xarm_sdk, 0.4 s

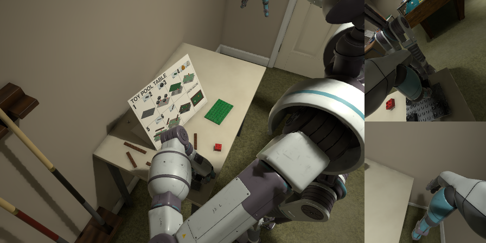R 604 -573 1112, 0 0 -100, 100 0 0, 119, tips 21 -14 152, 30 130 154, 6 130 155. L 312 268 814, 2 -1 -100, 94 34 1, 26, tips 22 -35 153, 29 -80 154, 6 -81 154. Camera 47 690 1866, 39 -46 -80, -77 -64 0
right.set_servo_cartesian([603.7, -572.8, 1112.0, -180.0, -0.1, 90.0])
right.set_gripper_position(850)
right.move_thumb(21.3, -13.5, 151.9)
right.move_index(29.9, 129.6, 153.6)
right.move_middle(5.7, 130.3, 154.5)
left.set_servo_cartesian([312.4, 268.1, 813.6, 179.2, 0.6, 109.8])
left.set_gripper_position(183)
left.move_thumb(21.6, -34.7, 153.0)
left.move_index(29.1, -80.2, 154.4)
left.move_middle(6.3, -81.4, 154.5)

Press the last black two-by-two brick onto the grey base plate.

right.set_servo_cartesian([604.2, -572.6, 1112.0, -180.0, -0.1, 90.0])
right.move_thumb(21.3, -13.4, 152.0)
right.move_index(30.0, 129.5, 153.6)
left.set_servo_cartesian([312.3, 268.0, 797.6, 179.4, 0.6, 109.6])
left.set_gripper_position(79)
left.move_thumb(25.6, -62.7, 144.0)
left.move_index(28.9, -61.5, 148.4)
left.move_middle(6.6, -71.9, 151.3)
